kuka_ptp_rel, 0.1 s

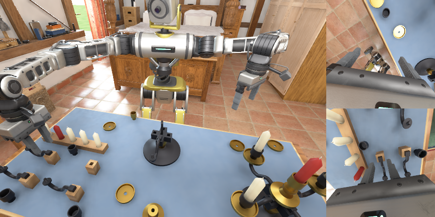R joints 94 34 -95 41 97 -90 -75, 597 -349 99, 0 4 -100, 99 -14 0, 35. L joints 123 74 -110 114 -77 98 -100, 370 340 166, 0 0 -100, 66 -75 0, 110. Torso joints 351. Base. Camera 895 63 488, -81 -6 -59, -8 100 1

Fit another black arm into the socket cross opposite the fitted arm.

R: PTP_REL {A1 -0.56, A2 0.03, A3 0.08, A4 0.04, A5 -0.12, A6 0.50, A7 0.00}
